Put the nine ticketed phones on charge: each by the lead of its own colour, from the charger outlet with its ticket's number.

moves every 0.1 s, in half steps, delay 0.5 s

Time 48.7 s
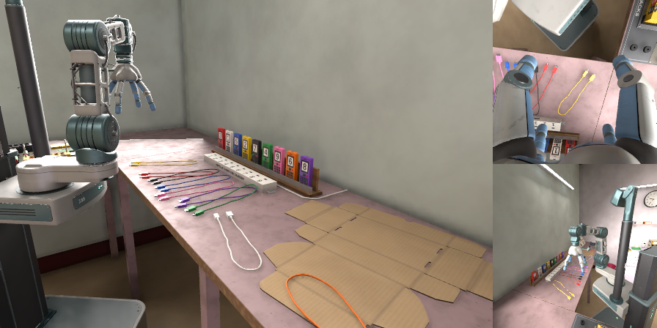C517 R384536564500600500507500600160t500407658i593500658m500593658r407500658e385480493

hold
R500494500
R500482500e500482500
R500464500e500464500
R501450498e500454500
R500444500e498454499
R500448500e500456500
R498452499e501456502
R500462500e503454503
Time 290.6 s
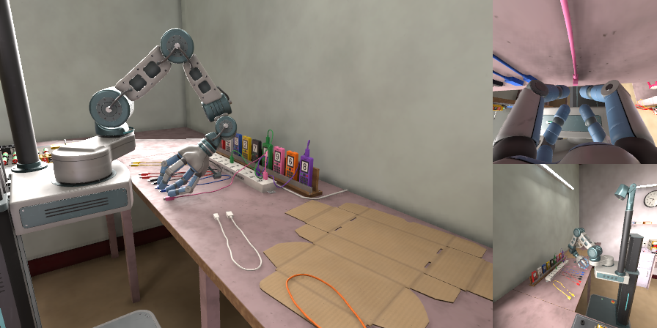C517 R435589487429565471484446417031t500475657i525500657m500525657r475500657e445484507

R502482492
R501482496
R501488498
hold
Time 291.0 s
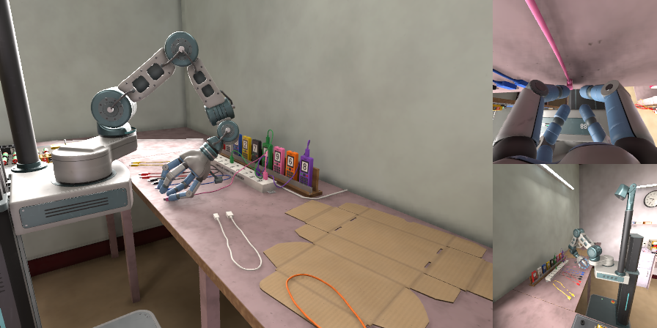C517 R436590484429564472484446417031t500475657i525500657m500525657r475500657e448486505

hold
hold
R500498500501502496500
R500494500503504490500
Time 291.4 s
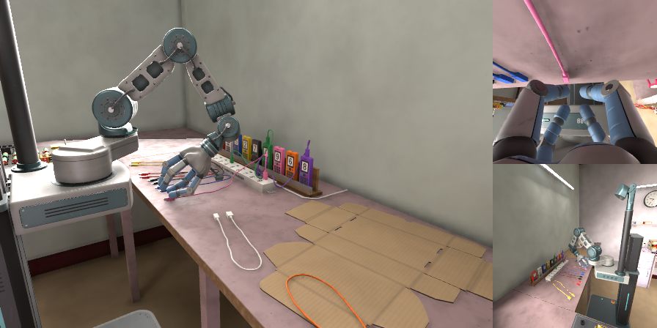C517 R437587483429565472484446417031t500475657i525500657m500525657r475500657e448484504

R498490501505508485500
R498488501506510479500
R498486501508512473500
R497486503509514469500
R497486503509514471500
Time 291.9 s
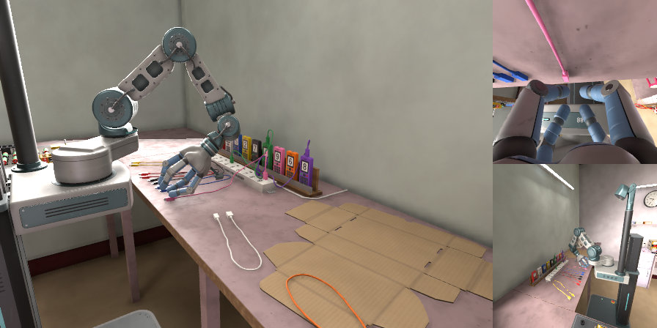C517 R437586483429565472483447417031t500475657i525500657m500525657r475500657e447483504

R499488504508512475500
R499492502506510481500
R499494502503506489500
hold
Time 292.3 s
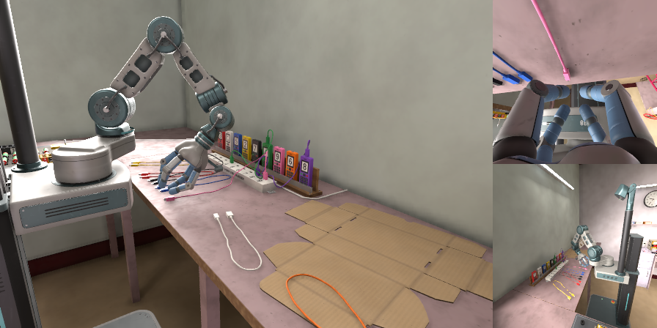C517 R437584483438576480470454416031t500475657i525500657m500525657r475500657e437476500

hold
R500500500500500500500
hold
hold
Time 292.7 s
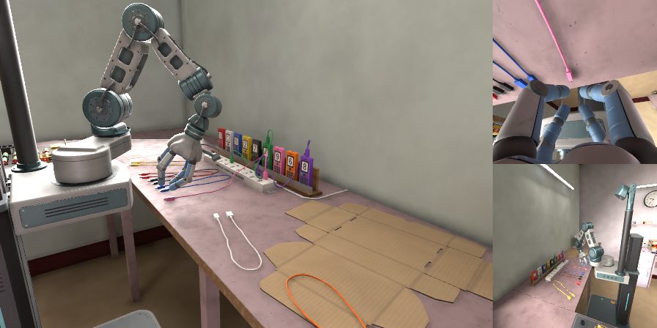C517 R437582484452587489455465418031t500475657i525500657m500525657r475500657e423469496

R500502500498498506500
R499506502497492511500
R501510504494486519500
R500514506492484525500
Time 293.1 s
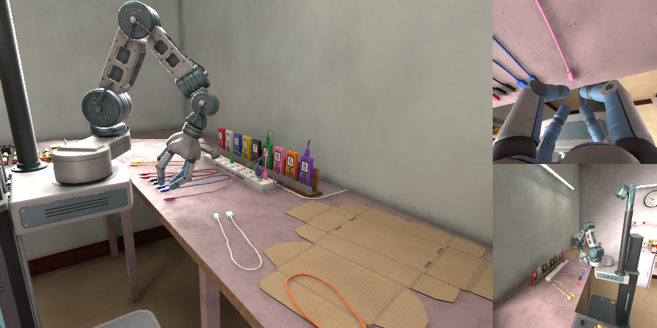C517 R437582484454588490454467418031t500475657i525500657m500525657r475500657e422469496

R500516508491482529500
R500516508491482529500
R500518508490482526500
R500520506491484522500
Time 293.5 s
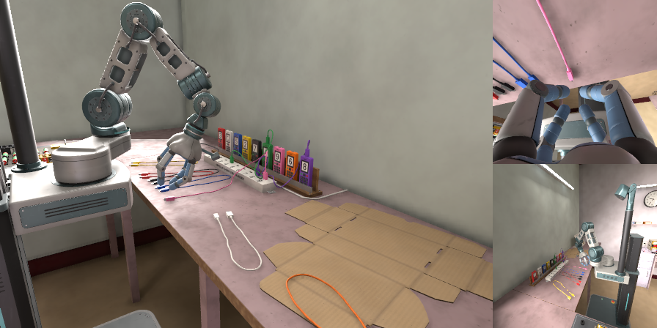C517 R436582484451586488457464417031t500475657i525500657m500525657r475500657e424470497

R498522506493488515500
R499522504496494507500
R496516507
R495508511
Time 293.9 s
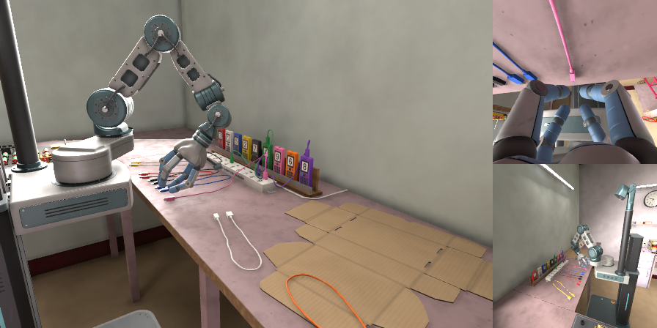C517 R436585486437574476476452415031t500475657i525500657m500525657r475500657e438477503

R493502515
R493498517
R493492515
R495484511
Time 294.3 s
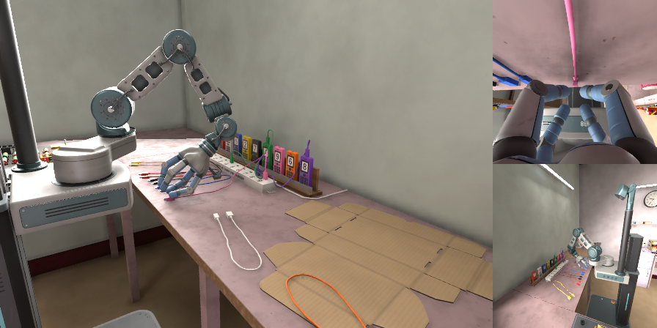C517 R435589487431565467489446417031t500475657i525500657m500525657r475500657e446485508

R496482507
R497484503
R500490500
hold
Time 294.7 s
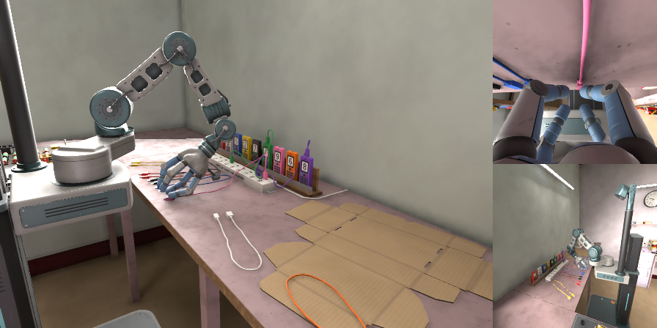C517 R434590489431565467489446417031t500475657i525500657m500525657r475500657e445486510

hold
R500500500
hold
R500498500503498497500
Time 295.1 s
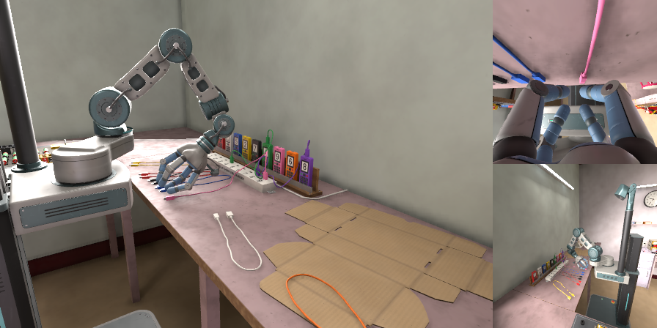C517 R433587491431565467489446417031t500475657i525500657m500525657r475500657e442484510

R501494498504496493500
R499490498507492485500
R499488498510490480500
R499486498514488475500
R501486496516486474500
